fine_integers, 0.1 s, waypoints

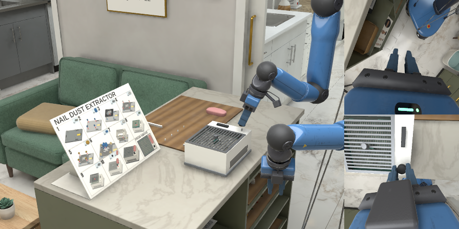R 412 -250 145, 23 -26 -94, -74 -67 0, 24. L 569 136 104, -21 -23 -95, -76 65 1, 22. Base. Camera 1370 1003 864, -42 -81 -40, -89 47 -2
41204,-25017,14463,27027,-12043,4760,2424,56946,13567,10409,11982,-25759,1766,2165,0,0,0

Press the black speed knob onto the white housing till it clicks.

41242,-25070,14450,27097,-12045,4735,1184,56997,13569,10393,12038,-25850,1797,2165,-41,-57,9
